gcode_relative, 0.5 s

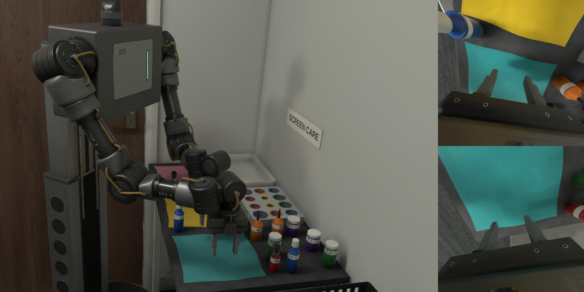R 536 -122 75, 0 -1 -100, 80 60 -1, 55. L 432 15 76, 0 0 -100, 80 60 0, 55. Base. Camera 894 -1133 797, -35 87 -34, 92 39 7

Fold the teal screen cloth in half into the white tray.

T1 G91 G1 X0.0 Y0.1 Z-31.0
T2 G91 G1 X-0.4 Y-0.2 Z-30.9
